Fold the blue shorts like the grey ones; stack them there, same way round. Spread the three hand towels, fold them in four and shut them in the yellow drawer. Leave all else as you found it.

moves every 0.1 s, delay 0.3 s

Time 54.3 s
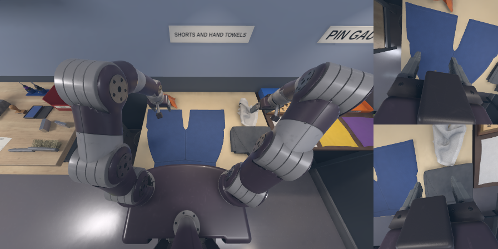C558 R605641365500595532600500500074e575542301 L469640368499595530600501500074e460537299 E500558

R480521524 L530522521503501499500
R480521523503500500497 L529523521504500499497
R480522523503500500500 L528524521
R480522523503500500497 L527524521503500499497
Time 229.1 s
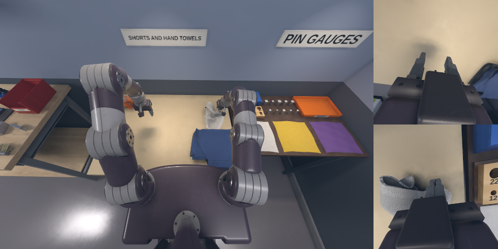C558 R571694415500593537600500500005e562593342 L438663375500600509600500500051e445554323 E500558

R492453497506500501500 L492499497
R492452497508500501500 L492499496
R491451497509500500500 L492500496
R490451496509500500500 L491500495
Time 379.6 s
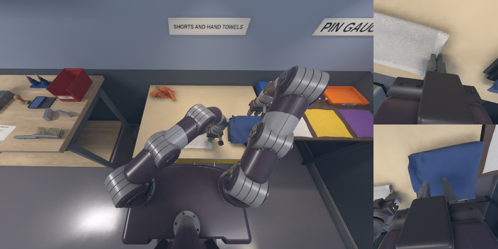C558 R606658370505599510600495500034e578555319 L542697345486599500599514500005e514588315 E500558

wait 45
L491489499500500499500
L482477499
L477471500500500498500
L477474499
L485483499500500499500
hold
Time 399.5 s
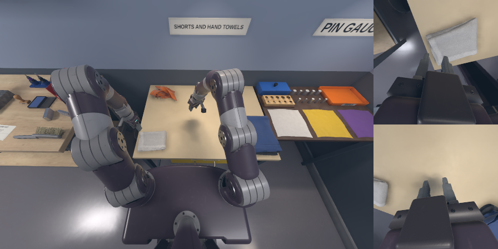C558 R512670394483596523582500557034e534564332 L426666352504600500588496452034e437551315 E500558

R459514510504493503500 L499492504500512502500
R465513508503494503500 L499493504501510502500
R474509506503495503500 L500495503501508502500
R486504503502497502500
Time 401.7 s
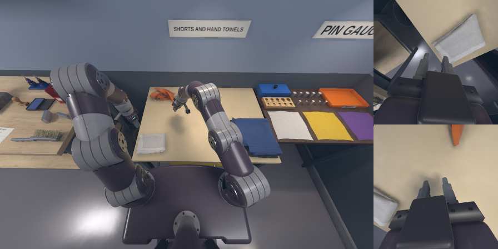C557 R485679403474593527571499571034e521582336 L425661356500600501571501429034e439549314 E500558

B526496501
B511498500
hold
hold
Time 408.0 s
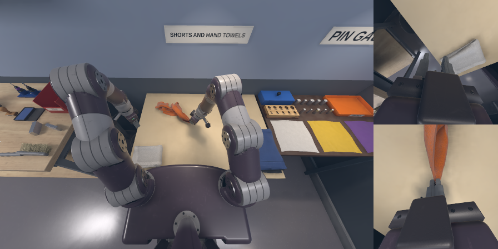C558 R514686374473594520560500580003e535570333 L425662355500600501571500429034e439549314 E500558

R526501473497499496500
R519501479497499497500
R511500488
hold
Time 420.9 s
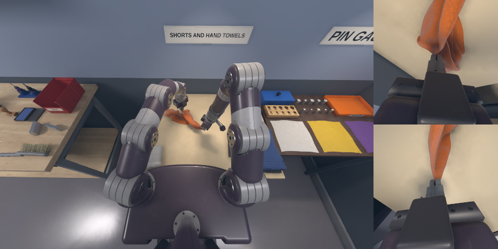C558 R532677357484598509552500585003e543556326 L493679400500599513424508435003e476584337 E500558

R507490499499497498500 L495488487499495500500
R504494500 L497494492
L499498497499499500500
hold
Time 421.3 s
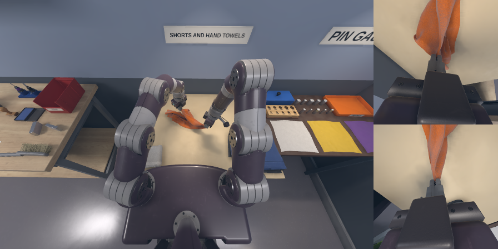C558 R535671357486599507547500588003e545551323 L490672394500599512432509427003e475574334 E500558

hold
hold
hold
R499499499
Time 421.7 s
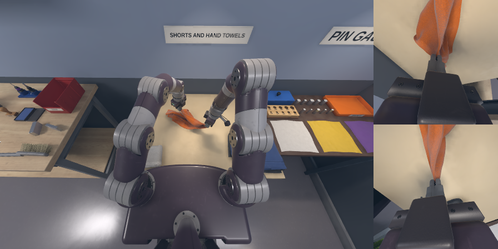C558 R536670357487599507547500588003e545551322 L490672392500599511433508426003e475572333 E500558

hold
R499499499
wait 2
R501493498500498498500 L497492494500497500500
R503487497501496497500 L495485488500494499500
R505480495502495496500 L493477481500490499500
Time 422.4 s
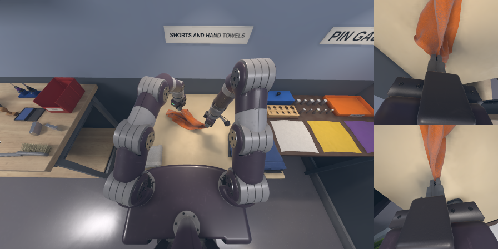C558 R536670357487599507547500588003e545550322 L490672393500599511433508426003e475572333 E500558

R505476494502494495500 L492473477500488499500
R505473493501493494500 L491471474500487498500
R504473494501493495500 L492471474499487498500
R504474493502493495500 L493472474499487498500
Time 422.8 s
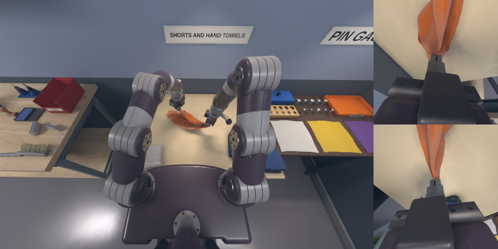C558 R537664356491599508542497591003e545547318 L488665387500599511441509420003e473566329 E500558

R503474493502493495500 L494472474499487499500
R502473492502493496500 L494472473499488499500
R501472491501493498500 L495471473500490499500
R500472490501493498500 L495471473501490499500
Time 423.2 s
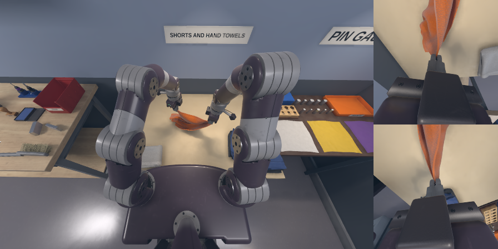C558 R539653354497599510532491594003e545540309 L485653377501599511457510410003e470553320 E500558

R500472489501493498500 L495471473501490499500
R500472489501493499500 L495472472500490499500
R500473489501493499500 L496473472500491499500
R500474487501493498500 L496474472500491499500
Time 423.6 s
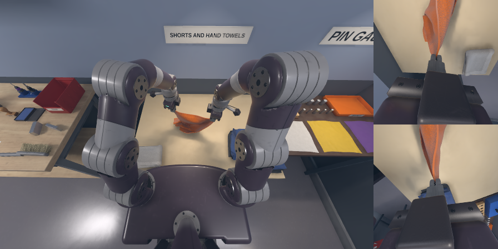C558 R539642351500599512523488597003e545534299 L483642366500599513472512405003e467543308 E500558

R500475486501493498500 L496474471500491499500
R500476485500493499500 L497475470500492499500
R500477484500494499500 L498477468500493499500
R500479482500494499500 L499478468499493499500
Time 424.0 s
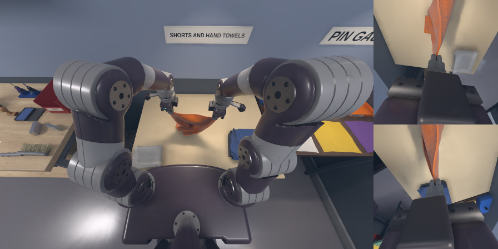C558 R540631346501599514513486598003e546529287 L481631355500599514485514402003e464535294 E500558

R501481481500495499500 L499479468499493499500
R501484483499496500500 L499483472499495499500
R500487487499496500500e502500490 L500488478499496499500e493493480
R500493493e502501490 L500493488e497494491
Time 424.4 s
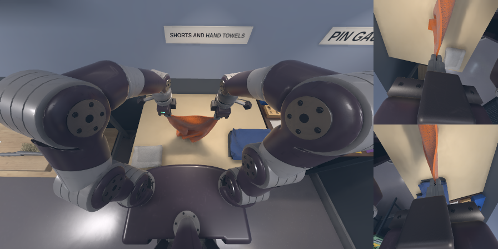C558 R540622340501599514504486599003e548527275 L480622343500599514495514401003e460530280 E500558

hold
hold
hold
hold
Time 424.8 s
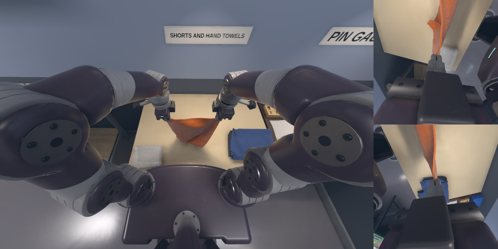C558 R540617336500599514500486599003e549526269 L480617336500599514500514401003e457527271 E500558

hold
hold
R500498500 L500498499
R500492500e500493500 L500492500e500493499
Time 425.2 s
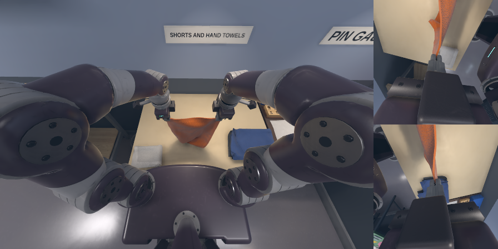C558 R540617336500599514500486599003e549526268 L480617336500599513500513401003e457527271 E500558

R500484499e500484500 L500484500e500484500
R500476499e500478499 L500476499e500478499
R500472499e500478497 L500472499e499477497
R499474499e500478498 L500473499e499478498
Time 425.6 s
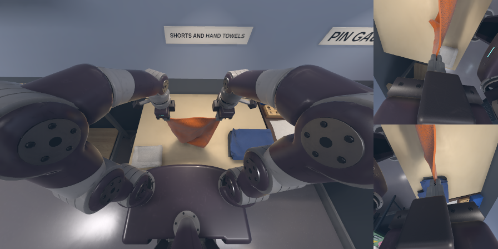C558 R540617336500599514500486599003e549527268 L480617336500599513500513401003e457528271 E500558

R499478499e500478500 L500478499e500478500
R500479500e500479501 L500479500e500478500
R500479500e500479500 L500480500e500479500
R500485499e500479502 L500485500e501480502
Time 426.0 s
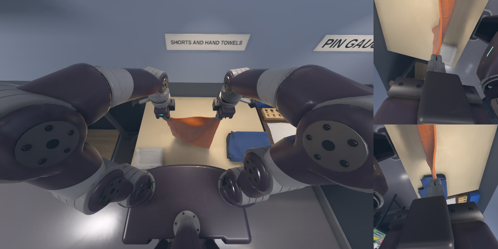C558 R540615336500599514500486599003e549527267 L480615336500599514500514401003e457528270 E500558

Re500486503 L500492499e501487502
hold
hold
hold
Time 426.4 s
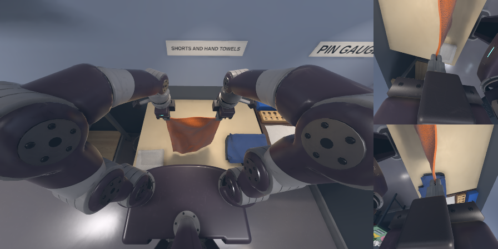C558 R540617336500599514500486599003e549527267 L480617336500599514500514401003e457528271 E500558

hold
hold
hold
hold
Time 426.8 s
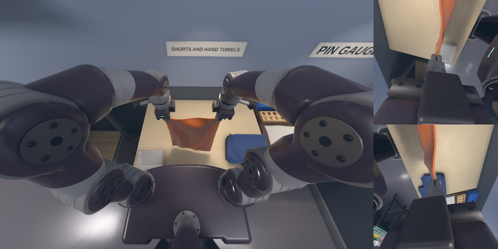C558 R540617335500599514500486599003e549526268 L480617335500599513500513401003e457527271 E500558

hold
hold
hold
hold
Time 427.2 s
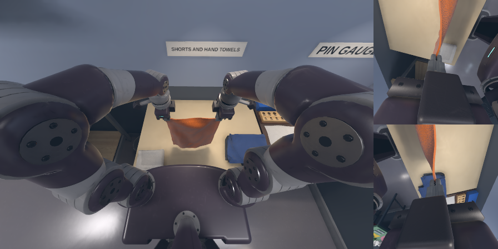C558 R540617335500599514500486599003e549526268 L480617335500599513500513401003e457527271 E500558

hold
hold
hold
hold
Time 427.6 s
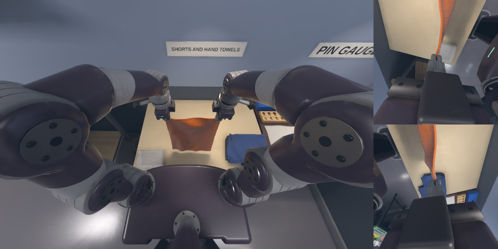C558 R540617335500599514500486599003e549526268 L480617335500599513500513401003e457527271 E500558

hold
hold
hold
hold
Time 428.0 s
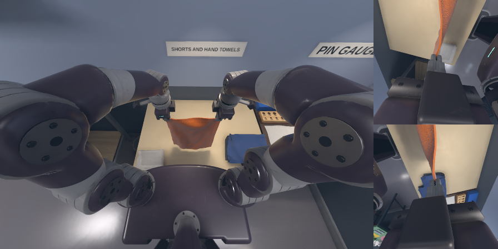C558 R540617335500599514500486599003e549526268 L480617335500599513500513401003e457527271 E500558

hold
hold
hold
hold
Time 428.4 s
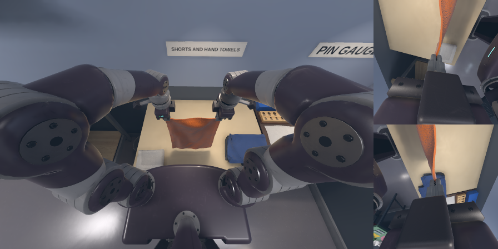C558 R540617335500599514500486599003e549526268 L480617335500599513500513401003e457527271 E500558

hold
hold
hold
hold
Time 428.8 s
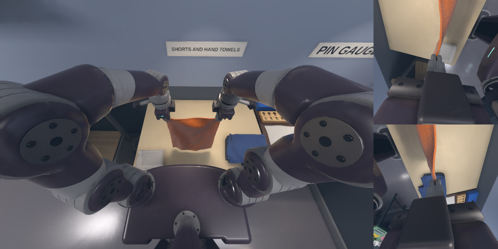C558 R540617335500599514500486599003e549526268 L480617335500599513500513401003e457527271 E500558

hold
hold
hold
hold
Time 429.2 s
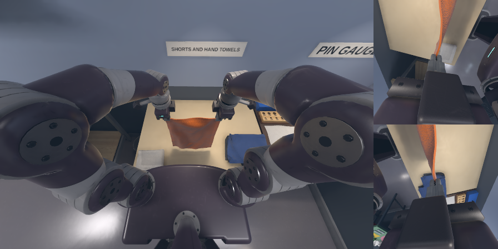C558 R540617335500599514500486599003e549526268 L480617335500599513500513401003e457527271 E500558

hold
hold
hold
hold
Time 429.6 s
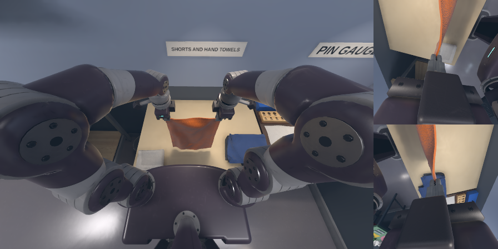C558 R540617335500599514500486599003e549526268 L480617335500599513500513401003e457527271 E500558

hold
hold
hold
hold
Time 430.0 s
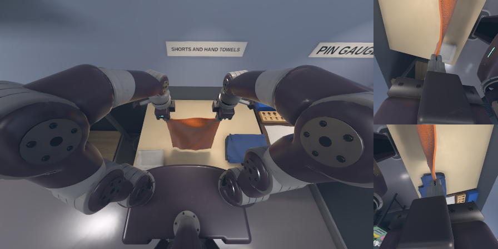C558 R540617335500599514500486599003e549526268 L480617335500599513500513401003e457527271 E500558

hold
hold
hold
R500498509502500500500 L499498509503500500500
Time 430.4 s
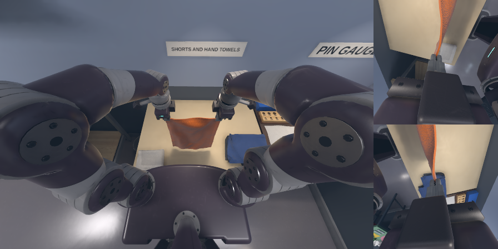C558 R540617335500599514500486599003e549526268 L480617335500599513500513401003e457527271 E500558

R500496520505500500500 L499497520505500500500
R501496531507500500500 L499496531507500500500
R501496539509500500500 L499496538509500500500
R500496542510500500500 L499496542510499500500
R500496542511500500500 L499497542510499500500
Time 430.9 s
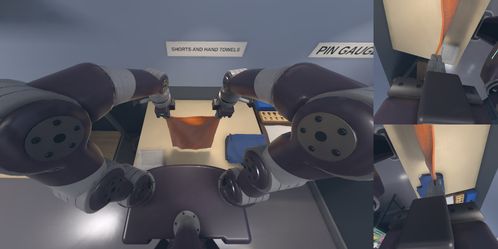C558 R540617340500599517500483599003e549526270 L480616340500599517500517401003e458527273 E500558

R500496542512500500500 L499497542511500500500
R500496542512500500500 L499497542511500500500
R500497541511500500500 L500497541511500500500
R500497542511500500500 L499497541511500501500
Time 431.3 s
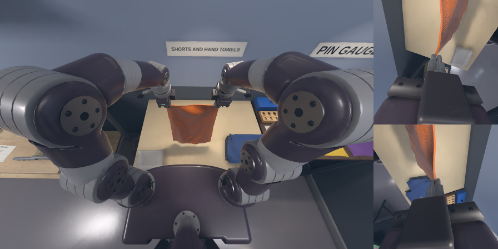C558 R540615356500596528500472596003e548527279 L479615356500596529500529404003e460529280 E500558

R500498542511500500500 L499498542511500500500
R500498543511500500500 L500498543511500500500
R500499542511500500500 L500499542511500500500
R500499543511500500500 L499499542511499500500
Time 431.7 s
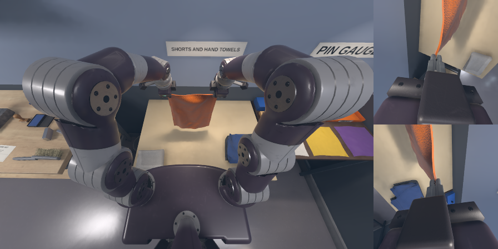C558 R540615374500591542500458591003e547530288 L479615374500591542500542409003e462531290 E500558

R500500542511500500500 L499500541511499500500
R499501540511500500500 L500501540511500500500
R499503539511500500500 L500503539510500500500
R500506536509500500500 L500507536508500500500
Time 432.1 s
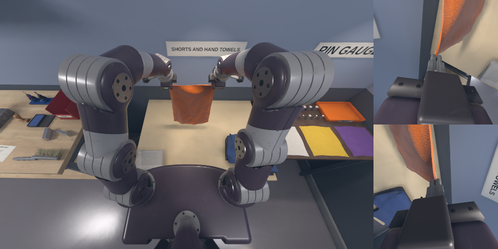C558 R540615392500584554500446584003e546534299 L479615392500584554500554416003e464536300 E500558

R500516520503500500500 L499516520503500500500
R500525501497500500500 L499525501497500500500
R500526480491500500500 L500526480491500500500
R500523466486500500500 L500523466487500500500
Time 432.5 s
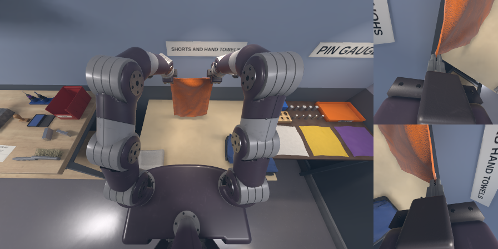C558 R540617408500577564500436577003e545540310 L480617408500577564500564423003e466542310 E500558

R499521460485500500500 L500521461485500499500
R499523461484500499500 L500523461484500499500
R500525464484499499500 L500526464484500500500
R500526468485500500500 L500526468486500500500
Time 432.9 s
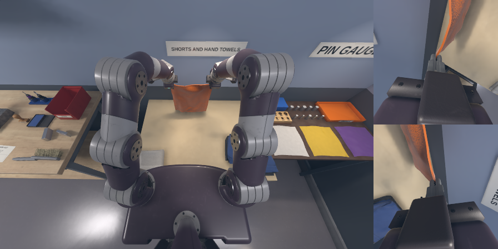C558 R541628403500583555501445583003e545542312 L479628403500583556500556417003e466544312 E500558

R500517479490500500500 L500517479490500500500
R500505491 L500505491
L500500497
hold
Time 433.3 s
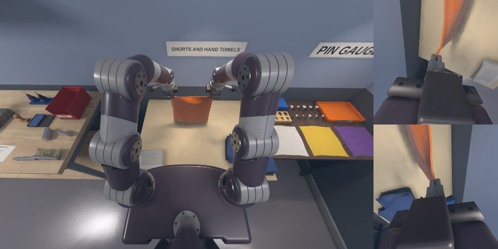C558 R541638389500593537500463593003e545542312 L479638389500593537501537407003e466544312 E500558

hold
R500511487495500500500 L500511486496500500500
R500523474491500500500 L500522474491500500500
R500528468490500500500 L500528468490500500500
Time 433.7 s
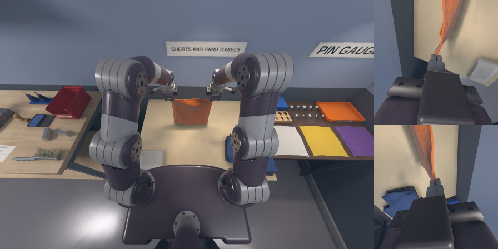C558 R540640387501594533500467594003e545542313 L479640387500594533500533406003e466544312 E500558

R500527468490500500500 L500528468490500500500
R500528468490500500500 L500528468490500500500
R500529468490500500500 L500528469490500500500
R500529469490500500500 L500529469490500500500
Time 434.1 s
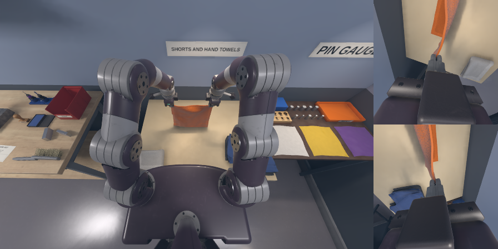C558 R540647378500597524500476597003e545543314 L479647378500597524500524403003e467545313 E500558

R500528469490500500500 L500528469491501500500
R500527469493500500500 L500527469494500499500
R500527469 L500527470497500499500
R500527469498500500500 L500527469498500500500
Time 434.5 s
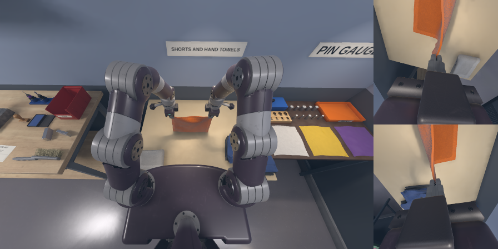C558 R540660366500599510500490599003e544546318 L479660366500599510501510401003e468549316 E500558

R500527469498500500500 L500527469498500500500
R500526470498500500500 L500526470498500500500
R500526471498500500500 L500526471498500500500
R500524473498500500500 L500524473498500500500
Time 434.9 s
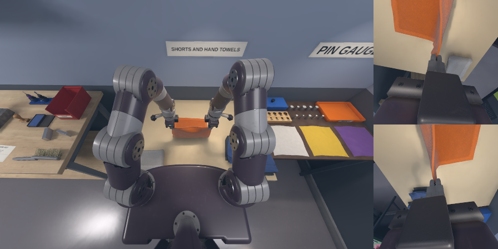C558 R540671353500600504500496600003e543551322 L479672353500600504500504400003e470553318 E500558

R500522475 L500521475
R499521476499500500500 L500521475499500500500e509514510
R499524473 L501524473e511518513
R500526471 L500526471
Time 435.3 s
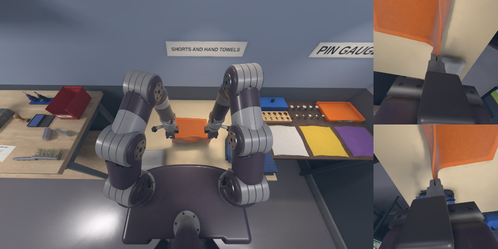C558 R540683341500600501500499600003e542557326 L479683341500600501500501400003e473558321 E500558

R501527470 L500527470
R501527470 L500527471
R500527471 L500527471
R500528472 L500528472
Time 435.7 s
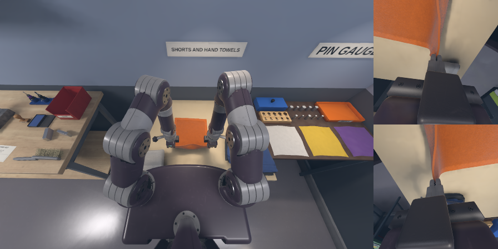C558 R540694331500600500500500600003e539566331 L479694331500600500500500400003e477566325 E500558

R500529474 L500529474
R500528476 L500528477
R500523481 L500523481
R500515488 L500515487
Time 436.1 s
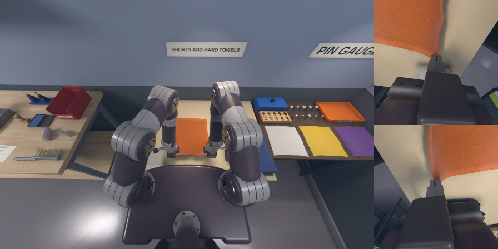C558 R540705319501600500500500600003e537581336 L479705319499600500500500400003e484579327 E500558

R499506494
R499501498
hold
L499501499
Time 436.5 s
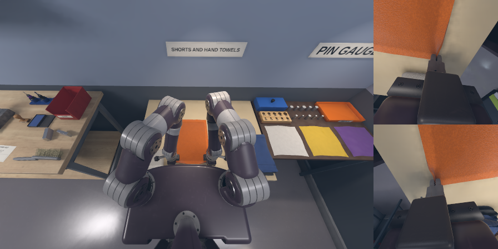C558 R540715311500600500500500600003e534594338 L479715311500600501500501400003e488591327 E500558

Re504494490
Re504494490
hold
R500499498500500500527 L499500498500500500527
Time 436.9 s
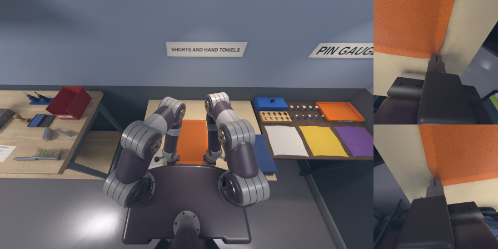C558 R540716311500600500500500600003e534595338 L479716311500600501500501400003e488591327 E500558

R500498497e502495492 L499499496499500500500e500501501
R500496494 L500498494e503500502
R500495490 L500496491e504498498
R500494488 L500494488
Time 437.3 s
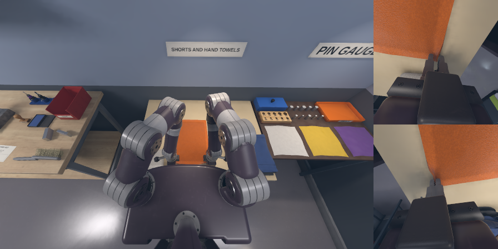C558 R540716311500600500500500600003e534595338 L479716311500600501500501400028e488591327 E500558

R499493490 L500493491
R499490495 L500490495
R500488498 L500488498
R500487499 L500487500
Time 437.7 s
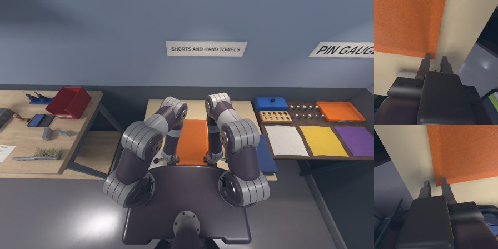C558 R540713307500600500500500600030e534593335 L479713307500600500500500400030e490590326 E500558

R500486501 L500486501
R500485501 L499485501
R500487502 L499487502
R500490502 L500490502
